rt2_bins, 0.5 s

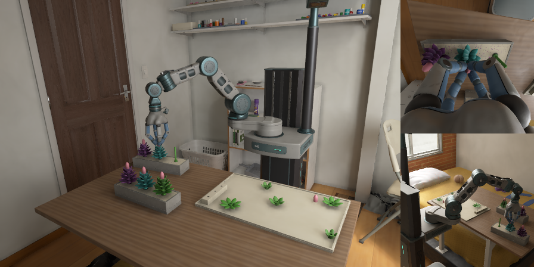R 467 -421 146, 0 0 -100, 60 80 0, 10, tips 0 -14 157, 15 0 157, 0 15 157, -14 0 157. Base. Camera 1450 539 601, -78 -55 -30, -57 82 -4

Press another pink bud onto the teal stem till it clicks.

0 128 128 128 128 128 128 220 128 117 130 141 128 131 128 141 131 115 128 131 128 128 128
